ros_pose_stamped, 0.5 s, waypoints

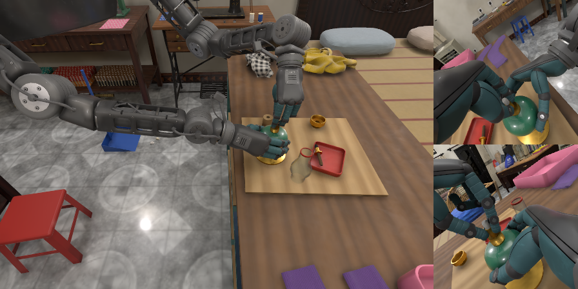R 611 272 82, 5 89 -46, 100 -5 1, 73, tips 15 2 124, 21 90 126, 4 90 126, -12 84 122. L 613 275 136, 1 -10 -99, -73 68 -8, 0, tips 16 -37 124, 24 -56 126, 6 -48 124, -10 -43 56. Base. Camera 870 -175 541, -53 47 -70, 68 73 -2
right_pose: {position: {x: 0.6114, y: 0.2717, z: 0.0822}, orientation: {x: -0.618, y: -0.589, z: -0.379, w: 0.357}}
right_gripper: {position: 0.0733}
right_thumb: {thumb_x: 0.0152, thumb_y: 0.0018, thumb_z: 0.1243}
right_index: {index_x: 0.0210, index_y: 0.0902, index_z: 0.1256}
right_middle: {middle_x: 0.0040, middle_y: 0.0899, middle_z: 0.1258}
right_ring: {ring_x: -0.0123, ring_y: 0.0843, ring_z: 0.1216}
left_pose: {position: {x: 0.6127, y: 0.2748, z: 0.1360}, orientation: {x: 0.395, y: -0.917, z: 0.050, w: 0.015}}
left_gripper: {position: 0.0002}
left_thumb: {thumb_x: 0.0157, thumb_y: -0.0366, thumb_z: 0.1238}
left_index: {index_x: 0.0243, index_y: -0.0558, index_z: 0.1263}
left_middle: {middle_x: 0.0060, middle_y: -0.0477, middle_z: 0.1242}
left_ring: {ring_x: -0.0100, ring_y: -0.0428, ring_z: 0.0558}
base: {forward: 0.0000, left: 0.0000, turn_left: 0.000}

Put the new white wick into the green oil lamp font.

right_pose: {position: {x: 0.6113, y: 0.2717, z: 0.0826}, orientation: {x: -0.619, y: -0.588, z: -0.378, w: 0.358}}
right_gripper: {position: 0.0584}
right_thumb: {thumb_x: 0.0179, thumb_y: 0.0173, thumb_z: 0.1244}
right_index: {index_x: 0.0200, index_y: 0.0803, index_z: 0.1261}
right_middle: {middle_x: 0.0044, middle_y: 0.0838, middle_z: 0.1255}
right_ring: {ring_x: -0.0123, ring_y: 0.0841, ring_z: 0.1216}
left_pose: {position: {x: 0.6120, y: 0.2772, z: 0.1559}, orientation: {x: 0.395, y: -0.917, z: 0.050, w: 0.015}}
left_gripper: {position: 0.0521}
left_thumb: {thumb_x: 0.0156, thumb_y: -0.0069, thumb_z: 0.1238}
left_index: {index_x: 0.0247, index_y: -0.0858, index_z: 0.1244}
left_middle: {middle_x: 0.0060, middle_y: -0.0847, middle_z: 0.1241}
left_ring: {ring_x: -0.0100, ring_y: -0.0398, ring_z: 0.0618}
